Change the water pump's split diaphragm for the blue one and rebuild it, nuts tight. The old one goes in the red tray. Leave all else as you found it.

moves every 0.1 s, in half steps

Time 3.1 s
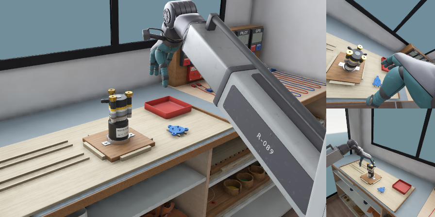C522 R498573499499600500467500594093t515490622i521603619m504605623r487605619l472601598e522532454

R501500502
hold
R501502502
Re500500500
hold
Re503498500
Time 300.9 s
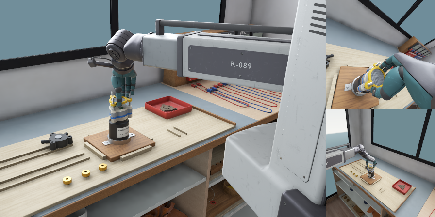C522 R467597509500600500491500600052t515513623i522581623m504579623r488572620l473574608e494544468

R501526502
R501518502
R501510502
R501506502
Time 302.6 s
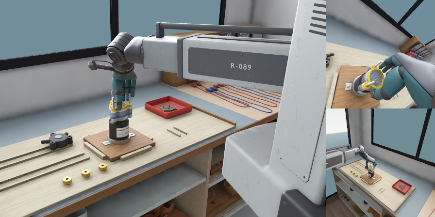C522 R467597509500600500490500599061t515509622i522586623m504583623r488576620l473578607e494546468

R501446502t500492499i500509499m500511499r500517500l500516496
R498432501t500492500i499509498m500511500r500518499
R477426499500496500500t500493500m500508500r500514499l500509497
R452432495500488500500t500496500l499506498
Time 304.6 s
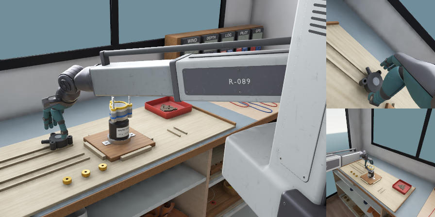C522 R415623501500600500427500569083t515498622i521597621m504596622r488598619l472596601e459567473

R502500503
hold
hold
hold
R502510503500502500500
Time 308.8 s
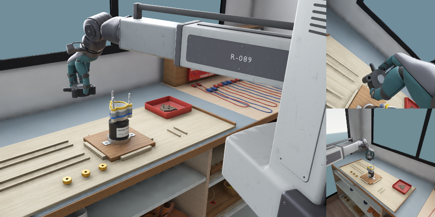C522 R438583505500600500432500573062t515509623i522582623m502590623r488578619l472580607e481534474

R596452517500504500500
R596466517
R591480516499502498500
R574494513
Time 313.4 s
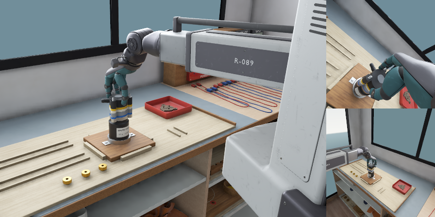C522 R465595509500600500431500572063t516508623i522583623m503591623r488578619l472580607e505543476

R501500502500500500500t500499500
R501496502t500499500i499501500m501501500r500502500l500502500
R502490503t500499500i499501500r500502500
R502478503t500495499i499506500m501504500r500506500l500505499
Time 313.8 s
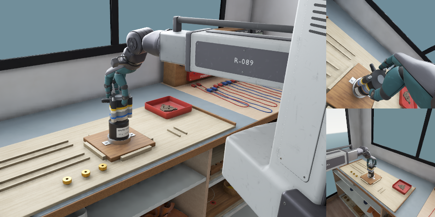C522 R465594509500600500431500572067t516506623i522584623m504593623r488580619l472582606e505543476

R501470502t499491499i499512499m500509500r500512500l500509497
R501468502t499491499i500514497m500510499r500516500l501511496
R501468502t499495499i500508498m500506499l500509497
R502466503t499499500m500501500l500507497
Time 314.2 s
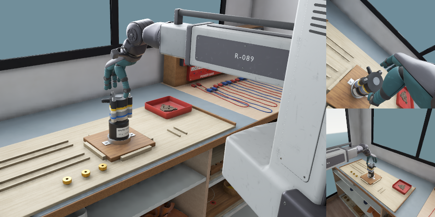C522 R465588509500600500431500572088t515497622i521598621m504603623r488595619l472592603e505537476

R502468503i500499500m500498500
R501472502m500497500r500501500l500502499
R501482502m500497500
R501490502m500497500
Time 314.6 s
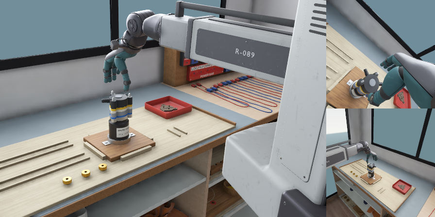C522 R465582509500600500431500572086t515497622i521597621m504600623r488597619l472596601e505533476

Rm500497500
hold
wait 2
Rt500499500i501502500m500501500r500494501l500499501
Rt500496500i502505499m501504500r500472498l501486504
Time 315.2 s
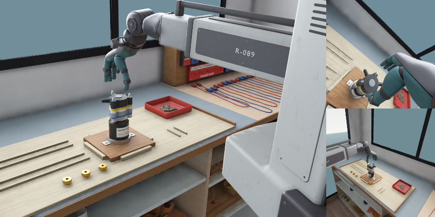C522 R465581509500600500431500572085t515497622i521597621m504597623r488597619l472596601e505532476

Rt500493500i502506498m502507500r501450484l504462501
Rm502507500r503445467l508445482
Ri501503499r504461462l508454469
Rl506475472
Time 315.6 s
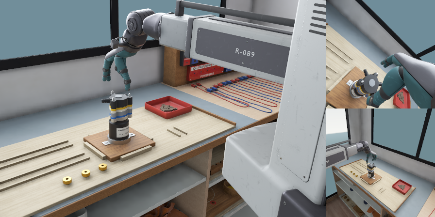C522 R465581509500600500431500572093t514491622i523603619m506605623r490537592l478542590e505532476

Rl503492485
Rr500499495
R501498502t501503500i500497501m500496500r500500498l502498495
R500492497t501507500i500494502m500493500
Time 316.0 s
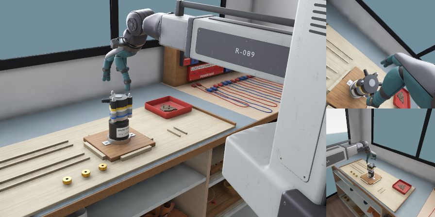C522 R465581509500600500431500572093t515491622i524603619m506604623r491531578l480533574e505532476

R499484488500502500500t500510500i500491503m500490500
R497478475500504500500t500511500i500490503m500489500
R494480455500508500500t500511500i500489502m500489500l501500499
R491484430500510500500t500511500i500489501m500489500
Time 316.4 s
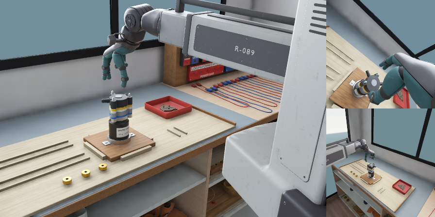C522 R464578503500600500433500574073t515503622i524592622m506592623r491531578l481532571e504529470

R488496412500514500500t500510500i500489501m500489500
R486514402498520501500t500507500i500489500m500488500
R487540403498522501500t500506500i500489500m500488500
R487562413500524500500t500505500i500490500m500495500
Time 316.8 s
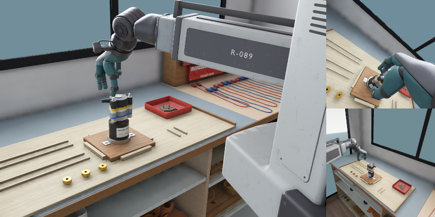C522 R461581483500600500443500582048t515514622i524577623m506577623r491531578l481532571e501532451

R488582429500524500500t500506500i500496500m500496500
R491594447498524501500t500507500i500497500m500497500
R496604461498524501500t500498500i500498500m500498500
R496608471500522500500t500504499i500494500m500495499r500499498l501500498
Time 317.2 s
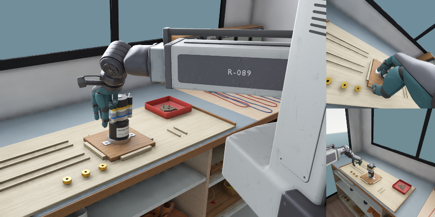C522 R459600470500600500459500591037t515520622i524572623m506573623r491531578l481532571e497547438

R496606481500520500500t500501500i500499500m500499500r500500499l501500500
R497598490500516500500t500502500i500501500r499500500
R499582496498512501500t500503500r500500501
R502562499498508501500
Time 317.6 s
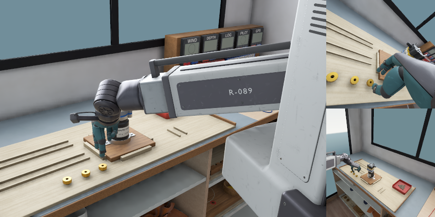C522 R458621467500600500471499596035t515521622i524571623m506571623r491531578l482532570e493564434

R503542500
R501526502
R501514502
hold
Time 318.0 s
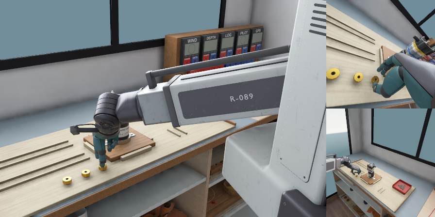C522 R458628467499600500472500596033t515523622i524571623m506571623r492531579l482532570e492570434

hold
hold
R500500503
hold
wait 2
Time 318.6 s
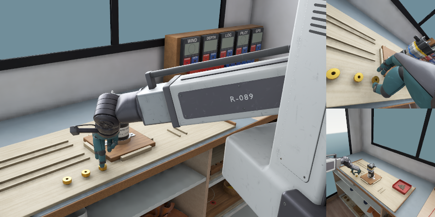C522 R458628467499600500472500596033t515523622i524571623m506571623r492531579l482532570e492570434

R502508503t500501500i500498500
R502516503t500506498i500495499m500497499r500500498l501500499
R501522502t500501500i500499500m500499500r500500499l500500501
R501520502t500504500i500498500m500498500l501500500
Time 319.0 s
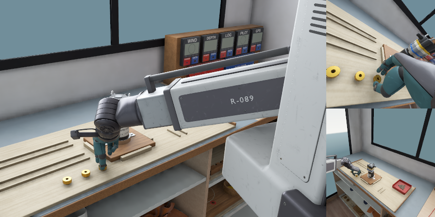C522 R458631467500600500472500596028t515526621i524568623m506570622r492531578l482532570e492572434

R501516502t501510498i499495499m500495499r500499497l501500498
R501512502t500500501i500501500m501500500r499500500l500500501
R501508502m500501500
Rt499493502r500501501
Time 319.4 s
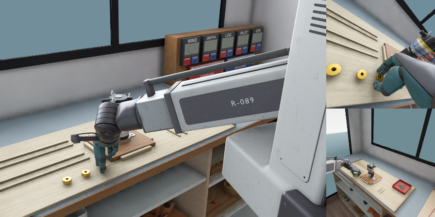C522 R458634467499600500472500596026t515527622i523569623m506569622r491531578l481532570e492575434

Rt499497500
Rl501501500
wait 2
Rt500502500i500499500m500499500
Rt500505500i500495500m500496500
hold
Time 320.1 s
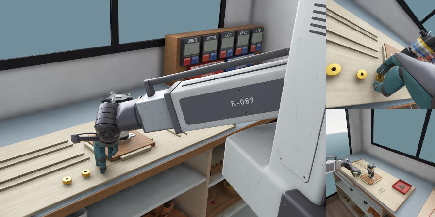C522 R459634467499600500472500596024t515528622i524567623m506567622r491532578l482532570e492575434

Rt500504500i500495500m500496500
Rt500504500i500495499m500496500
Rt500502500i500498500m500501500
Rt500505498i500498499m500498499r500499499l501500499
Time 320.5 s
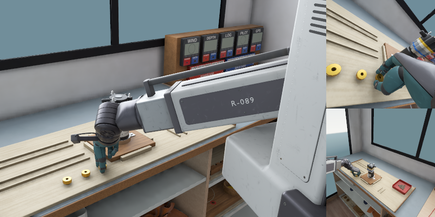C522 R459634467499600500472500596019t515531622i524563623m506566623r491532578l482532570e492575434

Rt501511496i499496499m500496498r500499496l501499496
Rt502514495i499493498m500492497l502499496
R501494502r500499496l502499496
R502484503r500499496l502500496
